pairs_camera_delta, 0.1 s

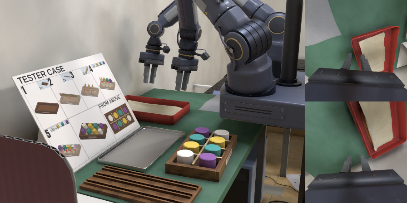R -16 -93 1633, -14 98 14, -71 0 -70, 27. L 115 -57 1501, -15 96 23, -71 6 -70, 27. Base. Camera 472, -2 -96 -28

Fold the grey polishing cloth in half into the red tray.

R: position x=+23 y=-7 z=+18 rotation rx=+1.2 ry=+7.9 rz=+0.8 | L: position x=+2 y=-1 z=+3 rotation rx=+0.5 ry=+8.2 rz=+0.9 | base forward=+0 left=+0 turn_left=+0.0
